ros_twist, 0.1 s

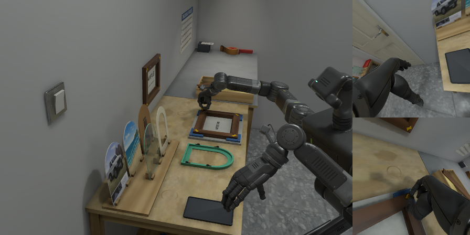R 339 -730 41, 1 1 -100, 28 -96 0, 0, tips 18 34 106, 19 55 108, 7 44 66, -10 42 59, -22 41 53. L 563 200 194, 0 0 -100, -100 0 0, 96, tips 15 12 123, 21 -106 124, 4 -106 125, -13 -107 122, -28 -104 102. Base. Camera 968 862 804, -26 -86 -43, -96 27 3

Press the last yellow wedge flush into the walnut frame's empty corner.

right_twist: {linear: {x: -0.002, y: -0.008, z: -0.005}, angular: {x: 0.00, y: 0.00, z: 0.00}}
right_gripper: {position: 0.000}
right_thumb: {thumb_x: 0.000, thumb_y: 0.000, thumb_z: 0.000}
right_index: {index_x: 0.000, index_y: 0.000, index_z: 0.000}
right_middle: {middle_x: 0.000, middle_y: 0.000, middle_z: 0.000}
right_ring: {ring_x: 0.000, ring_y: 0.000, ring_z: 0.000}
right_little: {little_x: 0.000, little_y: 0.000, little_z: 0.000}
left_twist: {linear: {x: 0.000, y: 0.000, z: 0.000}, angular: {x: 0.00, y: 0.00, z: 0.00}}
left_gripper: {position: 0.096}
left_thumb: {thumb_x: 0.000, thumb_y: 0.000, thumb_z: 0.000}
left_index: {index_x: 0.000, index_y: 0.000, index_z: 0.000}
left_middle: {middle_x: 0.000, middle_y: 0.000, middle_z: 0.000}
left_ring: {ring_x: 0.000, ring_y: 0.000, ring_z: 0.000}
left_little: {little_x: 0.000, little_y: 0.000, little_z: 0.000}
cmd_vel: {linear: {x: 0.000, y: 0.000}, angular: {z: 0.00}}
